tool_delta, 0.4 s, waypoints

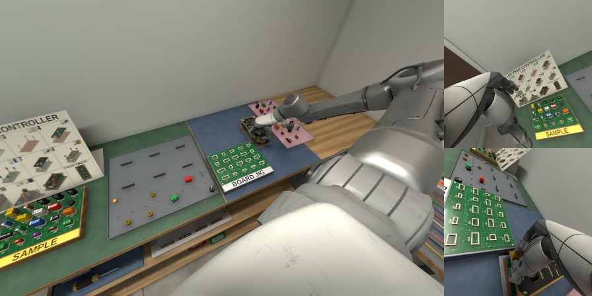R 185 578 578, 0 100 0, -96 0 26, 14, tips 16 29 122, 18 72 123, 7 47 80, -11 43 71. L -600 219 109, 0 100 0, 63 0 -77, 104, tips 9 10 133, 25 -112 135, 6 -113 135, -11 -113 131. Base. Head -39 48. Camera 636, 0 75 66, 100 0 0

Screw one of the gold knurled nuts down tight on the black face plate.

R498501501500501399501t500500500i500500500m500500499r500500500 L501499500500500500500 B500500500 E501500
